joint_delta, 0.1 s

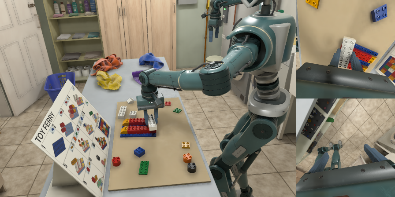R joints -12 117 20 122 -64 81 -142, 346 -333 249, 0 0 -100, 0 -100 0, 110. L joints 90 89 -104 108 -94 77 -31, 355 461 74, 0 -1 -100, 77 64 0, 31. Torso joints 431. Base. Camera -108 1189 644, 48 -74 -47, -85 -52 -5

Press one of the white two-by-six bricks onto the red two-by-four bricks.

L494459503492501497458490 B500500500
